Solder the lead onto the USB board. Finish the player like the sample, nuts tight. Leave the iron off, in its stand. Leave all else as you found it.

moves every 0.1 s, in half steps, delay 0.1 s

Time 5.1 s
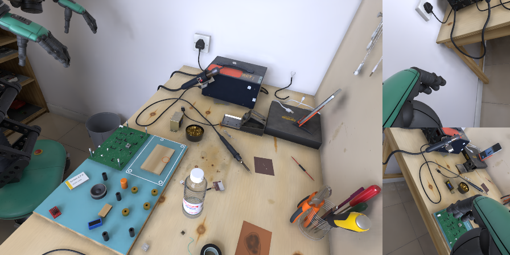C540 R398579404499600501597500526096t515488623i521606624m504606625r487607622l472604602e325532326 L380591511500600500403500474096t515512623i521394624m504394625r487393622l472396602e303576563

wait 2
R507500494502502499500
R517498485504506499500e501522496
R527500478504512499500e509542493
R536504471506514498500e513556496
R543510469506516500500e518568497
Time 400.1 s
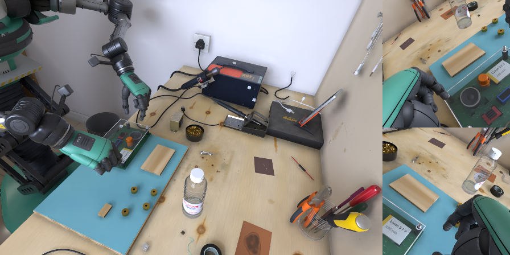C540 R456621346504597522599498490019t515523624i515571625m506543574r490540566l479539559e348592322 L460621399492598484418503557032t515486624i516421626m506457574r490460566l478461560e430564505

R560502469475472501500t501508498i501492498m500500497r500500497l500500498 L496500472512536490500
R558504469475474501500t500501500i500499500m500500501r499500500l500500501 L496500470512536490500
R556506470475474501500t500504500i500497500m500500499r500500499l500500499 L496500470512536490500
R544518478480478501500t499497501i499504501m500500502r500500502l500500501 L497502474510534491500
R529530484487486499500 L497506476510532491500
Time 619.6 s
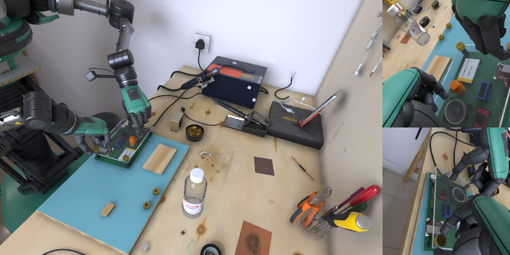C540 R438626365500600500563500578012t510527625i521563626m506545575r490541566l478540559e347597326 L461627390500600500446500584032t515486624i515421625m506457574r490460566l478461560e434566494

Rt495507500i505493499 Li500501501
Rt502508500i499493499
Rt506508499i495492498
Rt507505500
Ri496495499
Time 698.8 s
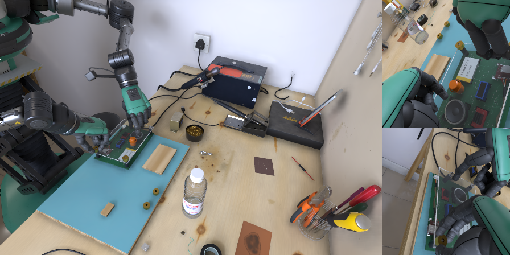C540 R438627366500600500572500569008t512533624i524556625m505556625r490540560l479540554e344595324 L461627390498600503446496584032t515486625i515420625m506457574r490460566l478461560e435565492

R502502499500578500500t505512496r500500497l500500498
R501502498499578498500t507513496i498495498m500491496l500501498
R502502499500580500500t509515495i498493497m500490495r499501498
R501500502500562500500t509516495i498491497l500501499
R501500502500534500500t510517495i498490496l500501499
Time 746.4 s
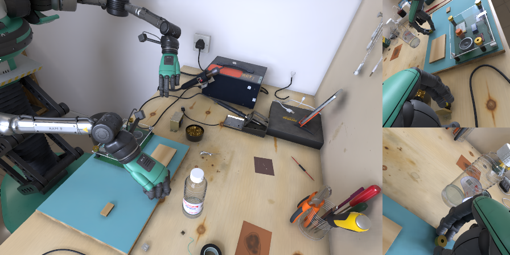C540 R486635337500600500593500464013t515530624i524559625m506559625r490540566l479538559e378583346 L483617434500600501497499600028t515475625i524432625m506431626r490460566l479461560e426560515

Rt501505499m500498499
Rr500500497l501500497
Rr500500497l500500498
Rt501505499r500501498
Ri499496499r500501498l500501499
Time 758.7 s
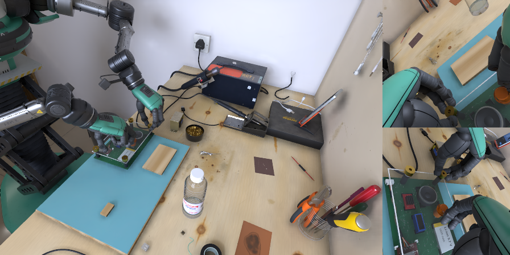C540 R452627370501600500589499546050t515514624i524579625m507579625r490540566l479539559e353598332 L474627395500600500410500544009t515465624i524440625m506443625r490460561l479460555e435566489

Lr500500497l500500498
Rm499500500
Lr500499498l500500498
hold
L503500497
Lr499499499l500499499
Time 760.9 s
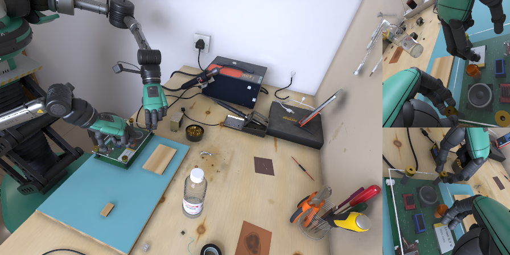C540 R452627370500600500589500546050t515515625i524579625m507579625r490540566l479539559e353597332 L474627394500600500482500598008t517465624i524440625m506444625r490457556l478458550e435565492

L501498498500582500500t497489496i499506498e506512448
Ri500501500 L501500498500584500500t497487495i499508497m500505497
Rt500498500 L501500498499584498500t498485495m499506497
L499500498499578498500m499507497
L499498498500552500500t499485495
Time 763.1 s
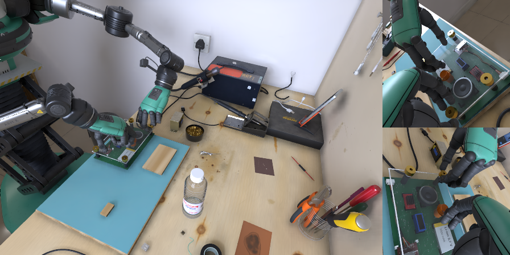C540 R452627370500600500589500546051t515514624i524580625m507580625r490540566l479539559e353597332 L474627394500600501536499593019t515471624i524436625m506436626r490459562l479461557e436567480

Rt499499500i499500500 L500498500500402500500l500500502
Rm500499501 L498500499499406502500r500500502
R498516499 L498500499499412502500
Ri500499501 L499500498499416502500e496500522
L499502498501414502500r500501501e494524508
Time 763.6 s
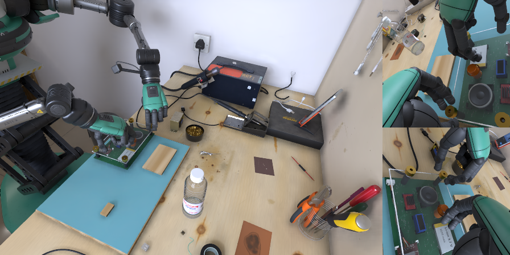C540 R452627370501600500589499546051t515513624i523579625m506579625r490540566l479539559e353597332 L474626394500600501459499591019t515471624i524436625m507436626r490459565l478461559e434563494

Rt500500501 L502502499500408500500
R498518499 L504500499500402500500
Rt500501500m499500500 L503498497500416500500
R498516499 L501502498500452500500
L502502499
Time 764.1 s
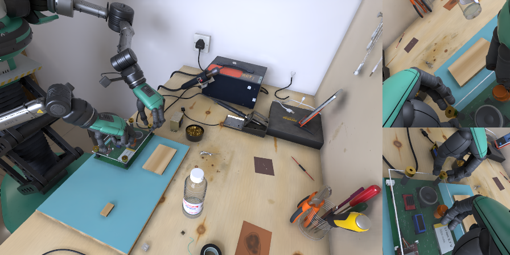C540 R452627370501600500589499546050t515514625i524579626m506579626r490540566l479539559e353598332 L474626394500600499410500544019t515471624i524436625m507436626r490460566l479461559e434569489

Rm500501500
Lt500495500i499504500m500506500
Ri500500499
Rt501502500 Lt500495500i500504500m500506500
R498516499m501501500 Lt500501500i500504500m500506500
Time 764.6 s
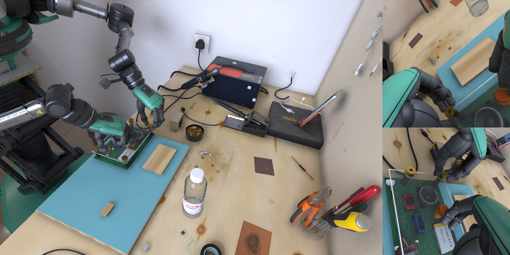C540 R452627370501600500589499546051t515514624i524579625m506579625r490540566l479539559e353598332 L474626394500600499410500544013t515467625i523439625m507441626r490460566l479461559e434569489

Lt500497499i500501500m500502499
Lt501490497i499503499m499504497r500500499l500500499
Lt501483495i499505498m499506496r500500497l501500497
Ri500500501 Lt502482494i499507497m499508496
L502500499500518500500r500500497l501499497
L502500499502554499500i499508497m500509496r500500497
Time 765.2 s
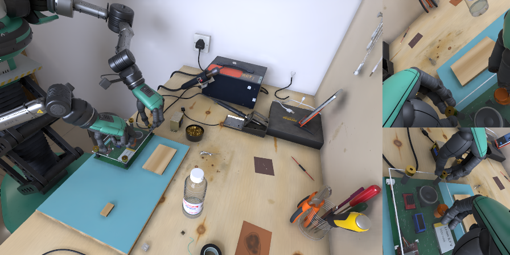C540 R452627370501600500589499546050t515514624i524579625m507580625r490540566l479539559e353598332 L474626394500600500412500547009t515465624i524440625m506442625r490460562l479460556e434569490

L502500499500582500500l500500498
Rm500499500 L502500499500590500500t501486495i498507498m500507497r500500497l500500498e500478523
L501500498498588501500t499484495m499507497l500500498
L501500498499586498500i498508498r500499497l500499498
Ri501501500 L502500499499586498500l500499498e504502478
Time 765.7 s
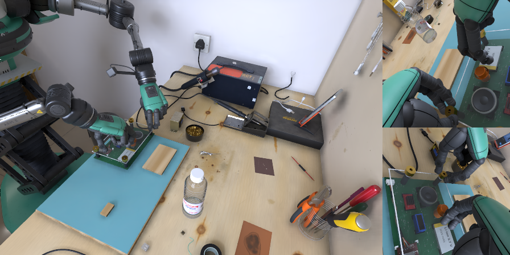C540 R452627370501600500589499546050t515514624i523579626m507579625r490540566l479539559e353598332 L474627394500600501466499594008t517465624i523440625m506444625r491460558l479460553e434565494

Rt500502501 L502500499499592498500t499484494i499508497r499499498
L501500498498598501500
Ri500501500 L501500498498600501500
L499500498500598500500t498485495r500498499l500499499
Rt500501500 L498500499500570500500
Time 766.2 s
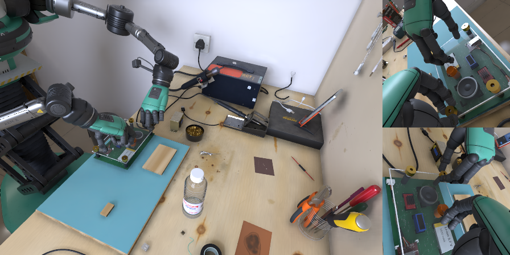C540 R452627370500600500589500546050t515514625i524579625m507579625r490540566l479539559e354597332 L475627394501600500546500589007t517464624i524440625m505443625r490458556l478459551e436568477

L498500499500534500500
hold
Rt500501499m499501500
Lt498486495i499506498m500506497
Lt499494498i499503499m500502499
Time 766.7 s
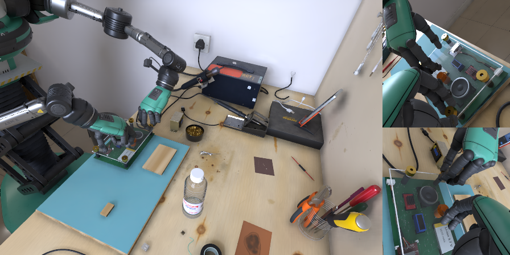C540 R452627370500600500589500546050t515514624i524579625m506579625r490540566l479539559e353597332 L474627394501600500559500581008t516465624i524441625m505443625r490457556l478458551e435568472

Lt500501500i500499500m500499500
Lm500499500
Lt500501500i500498500m500498500
Rm501501501 Lt500502500i500497500m500498500
Lt500503500i500496500m500496500
Rt500502501 L502500499i500499500
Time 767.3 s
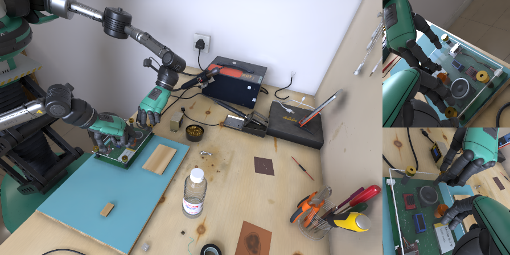C540 R452627370501600500589499546050t515514624i524579625m506579625r490540566l479539559e353598332 L474626394500600500559500581016t516469625i524437625m505440625r490457556l478458551e435568472

Rt500502501 Lm500496500r500501502l500501501
Lr500501504l500502504
L502502499500498500500i500499501m501498500l501503504
Ri500501501 L502502499501468502500t499500500r500501506l501501505e502498539
L502502501502430501500i500499500r500500504
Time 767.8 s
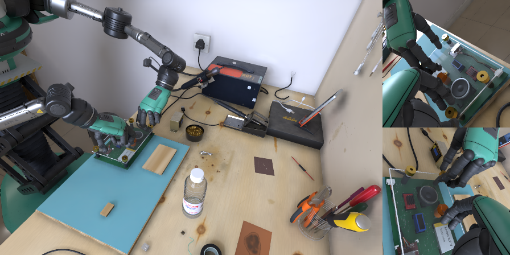C540 R452627370500600500589500546050t515515625i524580626m506580625r490540566l479539559e353597332 L474626394500600500553500585019t516470625i524436626m506436625r490459561l479461555e436568475

L502500501501406502500r500500503l500500503
L502500501500402500500r500500502
L500500500498406501500l500500502
Ri500501500 L499500498498410501500r500500502
Rt500501499m500500499 L498500499499412502500r500501501l501500501e492506525
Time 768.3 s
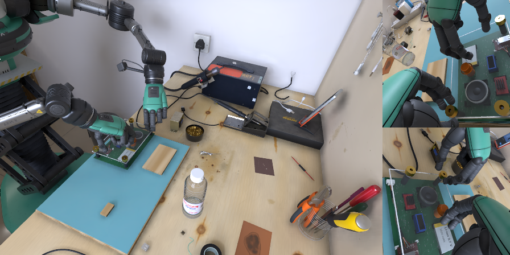C540 R452627370501600500589499546050t515515625i524579626m507580626r490540566l479539559e353598332 L474627395500600501475499597020t515470625i524436625m506435625r490459565l478460559e434565493

Ri500501499 L499502498499408502500r500501501e490526509
L502502499501404502500
L504502499500400500500
L504502499500416500500
L501502498500452500500
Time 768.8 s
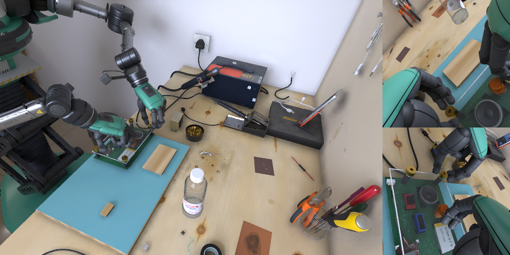C540 R452627370501600500589499546051t515514624i524580625m507580625r490540566l479539559e353597332 L474626394500600499413500550020t515470625i524436625m506435625r490460566l479461559e433571491

Rm500499501
Rt501501501
Ri500500501m499499501 Lt500494500i500504500m500505500
hold
L502500499t500494500i500504500m500505500
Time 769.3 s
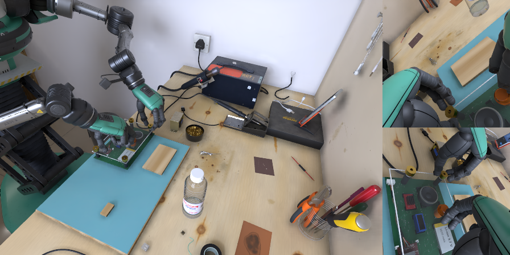C540 R452627370501600500589499546050t515514625i524580625m506579625r490540566l479539559e353597332 L474626394500600499410500544013t515467625i524438625m506439625r490460566l479461559e433571489

Lt500500499i500505500m500505500
Rt501502500 Lt500500499i500499500m500505500
Rm500501500 Lt501494498i499501499m500501499
Lt501487497i499504499m500503498r500500498l500500499
Lt502484496i499506498m500504497r500500497l500500497
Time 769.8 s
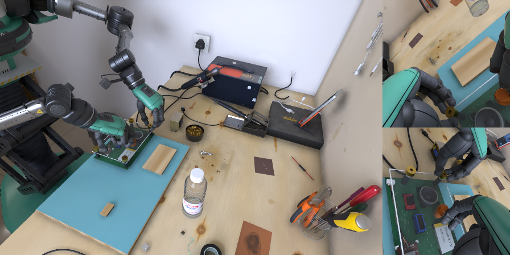C540 R452627370501600500589499546050t515514625i524580626m506579625r490540566l479539559e353597332 L474626394500600500410500544010t515466624i524439625m506442625r490460565l479461559e433571489

L502500499500518500500m499505497
L502502499500554500500t502487496i499506498r500500497l501500497
L502500499500584500500r500500497e500478531
Rm501500500 L502500499500594500500t501486495i499507498m500506498l501499498
L504500499499594498500t500484494i498508497m500507497r500500497l500500498e506478507
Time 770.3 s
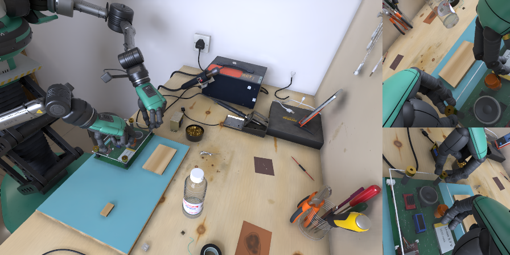C540 R452627370501600500589499546050t515514624i524580626m506579625r490540566l479539559e353597332 L474627395499600501441499581008t516464624i524440625m506442625r490460561l479460555e433568494

Ri500499500 L503500497498592499500t500483494i498509497l500500498
L503498497498590499500r500499497l500500498
L503498497498592501500l500499498
Rm500501500 L501500498500596500500
L501500498499600498500t499484494r499499499l500499499
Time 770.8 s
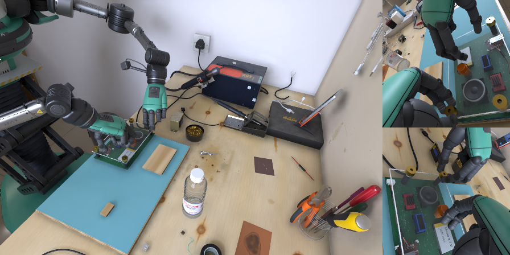C540 R452627370501600500589499546050t515514624i524580626m507579625r490540566l479539559e353598332 L474627395500600501517499599007t516464624i524440625m506442625r491459557l479459552e435569486

L499500496499596498500
L497498497500564500500e502490427
Rm499500500 Lr500499499l500499499
hold
hold
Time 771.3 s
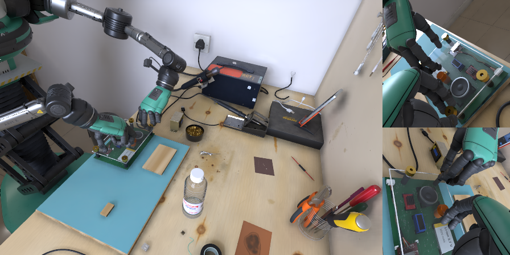C540 R452627370501600500589499546051t515514625i524579625m506580625r490540566l479539559e353598332 L474627394501600500558500581008t515464624i524440625m506442625r490458556l478458551e435568472

Ri500499500 Lt500491498i499504499m500503499
Lt501500500i500499500m500501500l500501501
Lt500501500m500499500r500500501
L500500500t500501500i500498500m500498500
Ri500499499 Lt500501499i500498500m500497499
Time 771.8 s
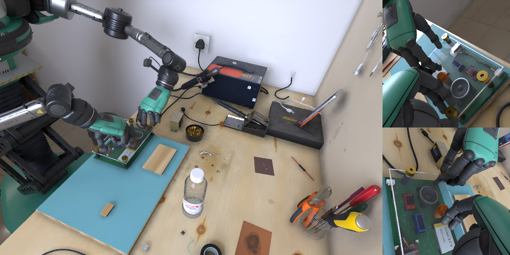C540 R452627370501600500589499546051t515514624i524580625m506580625r490540566l479539559e353598332 L474626394500600500558500581012t516467625i524439625m505442625r490458556l478459552e435568472

Lt500501499i500497500m500497500
Rm501499500 Lt500503499m500497500
Ri500500501 Lt500502500i500499500
Ri500501501 L502502499500480500500t500502500m500498500r500501502l501500501
L502502499500442500500l501502503
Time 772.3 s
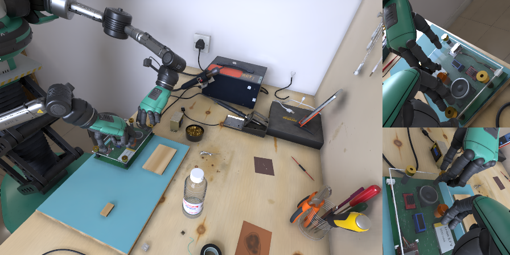C540 R452627370500600500589500546050t515514624i524578625m507580625r490540566l479539559e353597332 L474626394500600500555499584018t515470624i524436625m505437625r490458557l478459552e435569474

Rt501502499 L502500501501412502500m501499500r500501506l501502506
L501500502499402502500r500501505e494488589
L500500500498402501500i500499500r500500503
Rt500501500 L499500498498406501500r500500502l500500502e492490552
Ri500502501m499500501 L498502499499408502500r500500502e490518530
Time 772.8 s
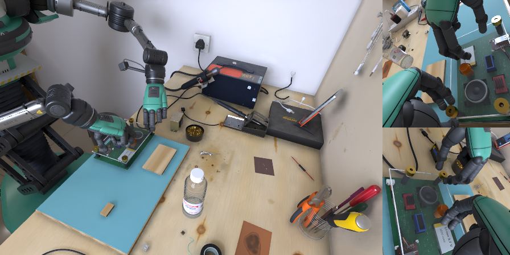C540 R452627370501600500589499546048t516516624i524578625m507579625r490540566l479539559e353597332 L474626394501600501478499598019t515470624i524436625m506436625r490459563l479461558e434567493

Rt500500501 L500504500501408502500
L502502501501404502500r500500502
R498518499t500499501i501503500 L504500499500402500500
L501502498500412500500l500500501
R498516499m500501500 L503500497500446500500
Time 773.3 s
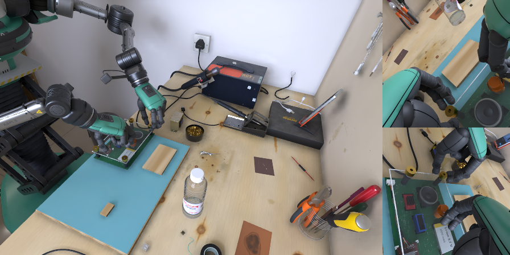C540 R452627370501600500589499546048t515516624i524579626m506579626r490540566l479539559e353598332 L474626394500600499415500552019t515470624i524435625m506436625r490459566l478461559e433572491

Rt499498500i500502500
L502502501502496501500
Rt499497500 Lt500498500i500503500m500503500
Lt500496500i500504500m500504500
L502502499500500500500i500505500m500504500
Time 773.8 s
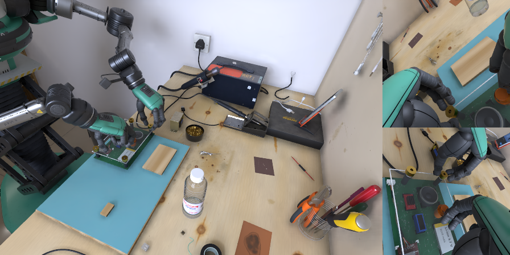C540 R452627370501600500589499546049t515516624i524580625m506579625r490540566l479539559e353598332 L474626394500600500410500544015t515469624i524438625m506439625r490459566l478461560e433573489

Rt499496501i500501500 Lt500497500i500505500m500505500
Rm501501500 Lt500502500i499500500m500505500
Li500499500m500505500
Lt500496499i499504499m500501499l501500499
Rt499495500m500501500 Lt501489497i499507498m499503497r500500497l501500497
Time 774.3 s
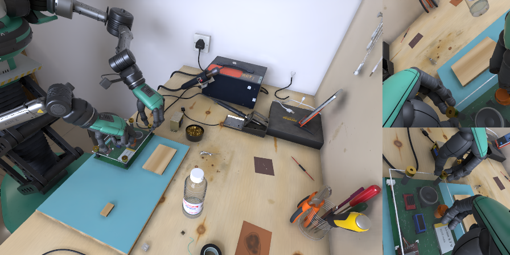C540 R452627370500600500589500546049t515516625i524580625m507579625r490540566l479539559e353597332 L474626394500600499410500544013t515469624i524439626m507443626r490459566l478461560e433573489

L500500500500512500500
L500500500500546500500t501490497i499507498m500505498r500500497l501500497
R498516499t499495500i500500501 L502500499500578500500t501490497r500500497l501500497
Rt499494500 L502500499500594500500t500489497i499508497m500505498
L499500498499596498500t500487496i498509497m499505498r500500497l500500498e505478509
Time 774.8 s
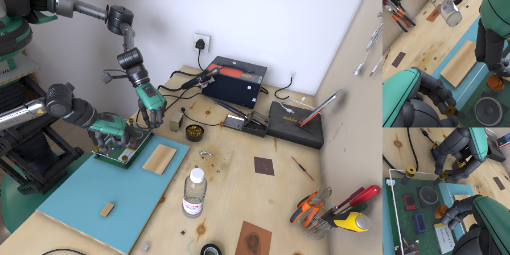C540 R452627370501600500589499546051t515513624i524579626m507580625r490540566l479539559e353597332 L474627394499600501438499578009t516465623i524440626m506443624r490460561l480461555e433570494

Ri500501500m500499500 L501498498499594498500t500486495i498510496m499506497r500500497l500500498
L502498499498592499500i498510497l500499498
Rt499498500 L502498499498594501500r499499497l500499498
Rt500499500 L501498498498598501500
L501500498500600500500
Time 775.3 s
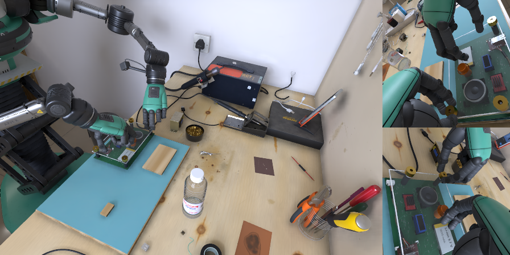C540 R452627370501600500589499546052t515512624i524579625m507579625r490540566l479539559e353597332 L474627394500600501516499599008t516465623i524440626m505444624r490459557l479460552e434570486

L499500498499596498500t499487496r500499499l500499499
L499498498499566498500
Rt500500501 L500498500500530500500
Rt500501500 L500500500500506500500m500505498r500499499l500499500
hold
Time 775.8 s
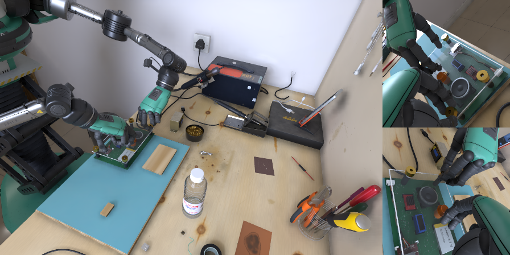C540 R452627370501600500589499546052t515513625i524580625m507579625r490540566l479539559e353597332 L474627394500600500559500581008t515466624i524441625m505444624r490458556l478459551e435570471

Rt500501500
Lt501488496i499507497m500504498
Rt500502500 Lt500496499i499503499m500502499
Lt500501500i500499500m500499500
Rt500502500 Lt500501500i500499500m500499500
Lt500501500i500498500m500498500
Rt500503500 Lt500502500i500498500m500497500
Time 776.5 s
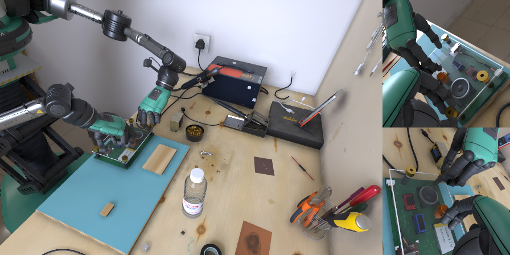C540 R452627370501600500589499546052t515513624i524580625m507579625r490540566l479539559e353597332 L474626394500600500558500581012t515468624i524440625m505442625r490458556l478458551e435570472

Ri500499499 Lt500503500i500497500m500496500
L502500499
Lt500501500i500497500m500497500r500501504l501502502
Rt501503500i500500501 Ll500501503
L502500499500496500500i500499500m501498500r500503504l501502506
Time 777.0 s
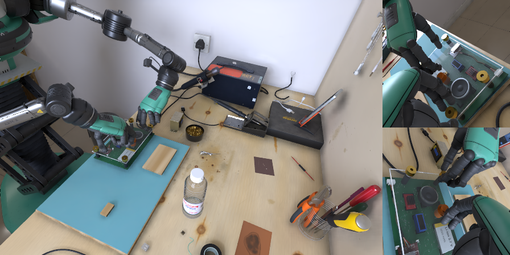C540 R452627370500600500589500546051t515513624i524579625m507579625r490540566l479539559e353597332 L474626394500600500558500581019t514471624i524436625m505437625r490459559l478460553e435570472

Rt501504501m499500501 L502502499500466500500r500501505l500501504e502498545
L502502501500428500500l500500502
L503502503501406502500r500499503l500500502
Rt500503500 L501500502501400502500r500500502l501501502
Ri500501500 L499500498499404502500r500500502l501501502
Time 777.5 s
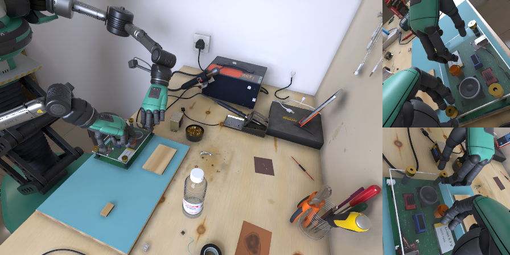C540 R452627370500600500589500546050t515514625i524579626m506579626r490540566l479539559e353597332 L474627395500600501513499599020t514470624i524435625m506436625r490459564l478460558e435570484

L499500496498408501500e492494546
L499502498501408502500l500500501e488520524
L500504500501402502500
Rt501503499m501500500 L502502501501398502500
L504500499500400500500
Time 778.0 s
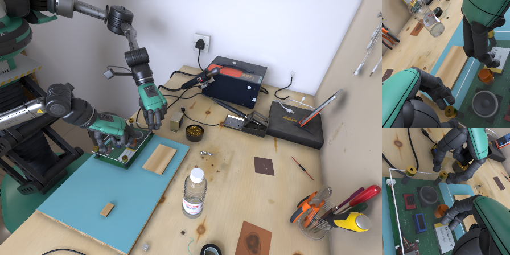C540 R452627370500600500589500546050t515514625i524579625m506579625r490540566l479539559e353597332 L474627394499600500435499576020t514470624i524435625m506436625r490460566l479461559e432572494

L504500499500426500500
L502502499500464500500
Rm500501500
Ri500502500 Li500502500
Rt500501500 L502502499t501496500i500505500m500504500
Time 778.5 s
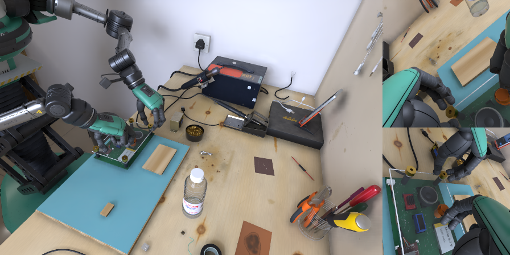C540 R452627370501600500589499546048t515516624i524579625m506579625r490540566l479539559e353598332 L474626394500600499410500544019t514470624i524436625m506436625r490460566l479461560e432575489

Li500505500
Lt500496500i500506500m500504500
Rt500500501 Lt500499500i500502499m500504500
Lt500501500i499501499m500504500
Ri499502501 Lm500504500
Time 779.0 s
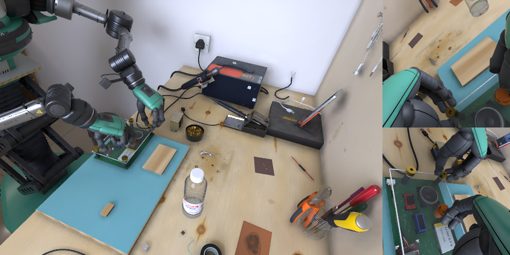C540 R452627370501600500589500546048t515516624i524579625m506580625r490540566l479539559e353598332 L474626394500600499410500544012t515468624i524440625m506442625r490460566l479461560e432575489

Rt500499501 Lt500498500m499500500
Rt500499500 Lt501491498i499505499m500502499r500500499l500500499
Rt500499500i500502500 Lt501487496i499507498m500505497r500500497l501500497
Rt500498500
L502502499500528500500t501489497i499507498m500506498r500500497l501499497
Rm500499500 L502500499500566500500r500500497l501500497
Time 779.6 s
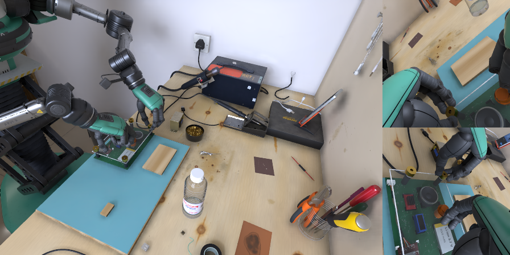C540 R452627370500600500589499546049t515516624i523579625m506580625r490540566l479539559e353598332 L474626394499600500413500549009t515466624i524440625m507443625r490460563l479461556e432575490

Ri500503500 L502500499500590500500i499507498m499505498l500500498
Rt501497500 L502500499499594498500t501488496i499508497r500500497l500500498
L502500499499594498500t500486496i498510497m499506497l500500498
L502500499498594499500t500485495m500507497r500499497l500499498
L502500499498596501500i498510497l500499498
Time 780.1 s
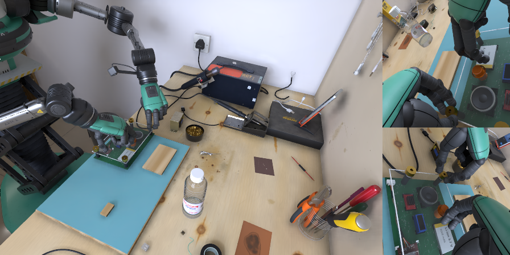C540 R452627370501600500589499546049t515515624i523579625m507579625r490540566l479539559e353598332 L474627394500600501475499597008t516465624i524440626m506444625r490460559l479460553e432572493

L501500498500600500500
L501500498500600500500r499499499l500499499
Rt500497500 L499500498499600498500
Ri501502501 L499500498498580499500
L499500498500544500500i498510496r500499499l500499499
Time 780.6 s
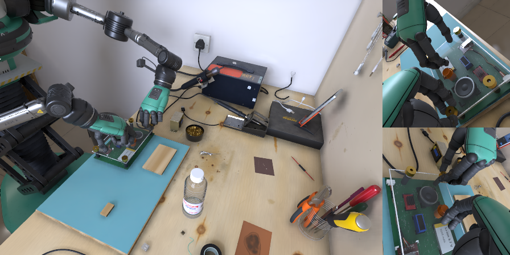C540 R452627370501600500589499546049t515515624i524579625m507579625r490540566l479539559e353598332 L474626394500600500554500584008t516465624i524441626m506444625r490458557l478459551e434572474

Rt500497501i501503501m499501501 L500500500
hold
Ri500503500
Ri500503500m501500500 Lt500492498i499504499m500503499
Lt501500500i500500501m500501500
Lt500501500i500499500m500499500
Lt500501500i500499500m500498500
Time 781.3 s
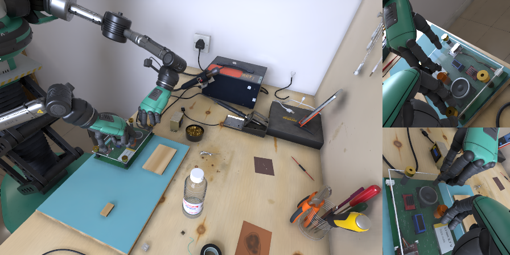C540 R452627370501600500589499546050t515515625i524580626m507579626r490540566l479539559e353597332 L474626394500600500559500581011t516468625i525440626m506443625r490458556l478458551e434571471

Lt500502499i500498499m500498499
Rt500496500i500501500 Lt500502500i500497500m500497500
Lt500503500i500497500m500496500
Rm500500499 Lt500502500i500498500
Lt500501500m500497500r500501502l500501501
Lm500498500r500501504l500501503
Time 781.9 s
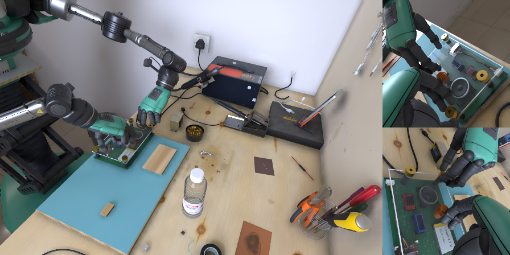C540 R452627370501600500589499546050t515514624i524580626m507579625r490540566l479539559e353598332 L474626394500600500558500581018t516470624i525437626m506438625r490458556l478458551e434571471

Ri499501500m500500501 L502500499500480500500i499499500l501502506e502498529
L502500499500442500500r500501506l500501504
Ri499500500 L502500501500412500500t499500500r500501505
Rt500496500 L501500502498402501500r500501505l500500502
L500500500498402501500r500500502
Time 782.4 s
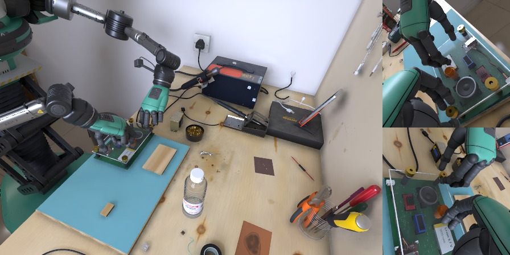C540 R452627370501600500589499546050t515514624i523580625m507579625r490540566l479539559e354598332 L475626394500600501528499596020t515471624i524436625m506436625r490460563l478460556e434572482

Rt500497500m500501500 L498502499499404502500r500500502
L497502497499404502500r500500501l501500502e490504532
Ri501500500 L499500498501404502500
L501500498501404502500
Rm499501500 L502502499501402502500l500501501
